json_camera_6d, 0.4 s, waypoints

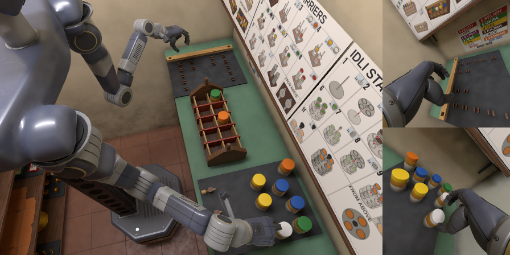R 221 329 744, 20 50 84, 97 -21 -10, 58, tips 15 10 124, 24 83 125, 6 83 125, -10 40 66, -21 39 60. L -46 -406 1140, 31 41 86, -70 71 -9, 45, tips 15 -17 124, 24 -77 125, 6 -77 125, -10 -41 66, -22 -39 59. Base. Camera 944, -6 -52 -85
{"right": {"position": [0.221, 0.329, 0.744], "rotation": [-0.127, -0.840, 0.528, 0.972, -0.211, -0.101], "gripper": 0.058, "thumb": [0.015, 0.010, 0.124], "index": [0.024, 0.083, 0.125], "middle": [0.006, 0.083, 0.125], "ring": [-0.010, 0.040, 0.066], "little": [-0.021, 0.039, 0.060]}, "left": {"position": [-0.046, -0.406, 1.140], "rotation": [0.642, 0.578, -0.503, -0.703, 0.706, -0.086], "gripper": 0.045, "thumb": [0.015, -0.017, 0.124], "index": [0.024, -0.077, 0.125], "middle": [0.006, -0.077, 0.125], "ring": [-0.010, -0.041, 0.066], "little": [-0.022, -0.039, 0.059]}, "base": [0.000, 0.000, 0.000]}

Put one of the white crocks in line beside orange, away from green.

{"right": {"position": [0.222, 0.328, 0.744], "rotation": [-0.127, -0.839, 0.529, 0.972, -0.211, -0.101], "gripper": 0.058, "thumb": [0.015, 0.010, 0.124], "index": [0.024, 0.083, 0.125], "middle": [0.006, 0.084, 0.125], "ring": [-0.010, 0.040, 0.065], "little": [-0.021, 0.039, 0.059]}, "left": {"position": [-0.046, -0.406, 1.139], "rotation": [0.642, 0.578, -0.504, -0.703, 0.706, -0.086], "gripper": 0.045, "thumb": [0.015, -0.017, 0.124], "index": [0.024, -0.077, 0.125], "middle": [0.006, -0.077, 0.125], "ring": [-0.010, -0.041, 0.067], "little": [-0.022, -0.039, 0.060]}, "base": [0.000, 0.000, 0.000]}
